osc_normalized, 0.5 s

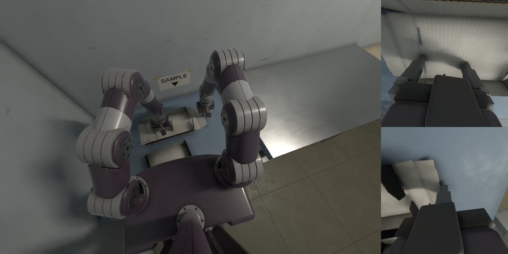R 445 -212 26, 0 -4 -100, 9 -100 4, 0. L 403 59 14, 0 0 -100, -6 -100 0, 94. Base. Camera 1 -17 771, 45 -10 -89, -23 -97 0

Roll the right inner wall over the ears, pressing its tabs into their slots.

[-0.015, 0.144, 0.178, 0.000, 0.000, 0.000, 0.99, 0.000, 0.000, 0.000, 0.000, 0.000, 0.000, -1.00, 0.000, 0.000, 0.000]
